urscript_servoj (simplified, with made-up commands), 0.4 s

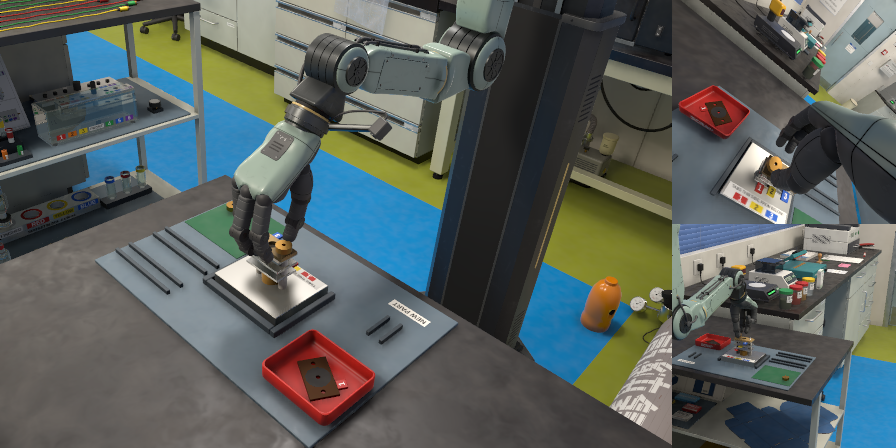R joints -1 2 104 1 -69 -2, 592 31 118, 0 0 -100, 100 5 0, 37, tips 16 26 149, 31 83 150, 9 82 150, -14 48 80. Torso joints 762. Base. Camera 1066 585 641, -61 -57 -56, -71 70 8
servoj([-0.0164, 0.0339, 1.8104, 0.0187, -1.1978, -0.0321])
rq_move(172)
set_thumb([0.016, 0.026, 0.149])
set_index([0.031, 0.083, 0.150])
set_middle([0.009, 0.082, 0.150])
set_ring([-0.014, 0.048, 0.080])
set_torso([0.762])
set_base([0.000, 0.000, 0.0000])

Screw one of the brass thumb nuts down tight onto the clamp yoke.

servoj([-0.0261, 0.0323, 1.8119, 0.0126, -1.1983, -0.0207])
rq_move(180)
set_thumb([0.021, 0.030, 0.149])
set_base([0.000, 0.000, 0.0005])
